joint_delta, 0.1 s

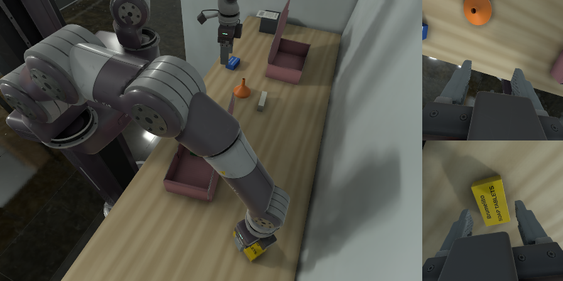R joints 9 54 24 66 0 35 38, 534 -261 66, 0 0 -100, -73 -68 0, 68. L joints 23 -5 49 105 0 30 -23, 330 305 211, 1 0 -100, 1 -100 0, 64. Torso joints 759. Base. Camera 470 -452 714, -15 58 -80, 97 26 0

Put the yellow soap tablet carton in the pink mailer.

R499509500494500498491500
